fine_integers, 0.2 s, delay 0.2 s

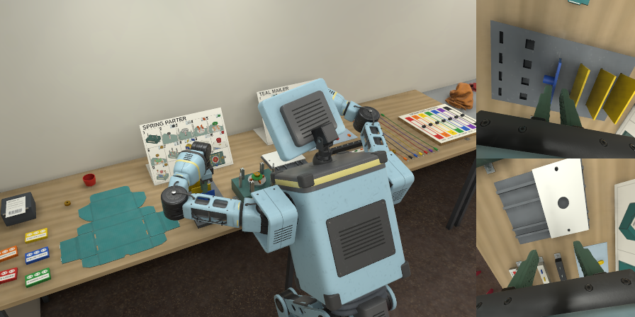R 614 -224 980, -1 0 -100, 100 -2 -1, 60. L 512 336 885, -1 1 -100, 100 0 -1, 15. Base. Camera -766 738 2002, 74 -33 -58, -42 -91 -1
61440,-22449,97962,-22403,-21970,83,5998,51240,33640,88460,-22154,-22094,61,1504,0,0,0

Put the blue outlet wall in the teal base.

61441,-22444,97985,-22404,-21970,84,5998,50965,33608,86098,-22144,-22088,76,1504,1,1,0
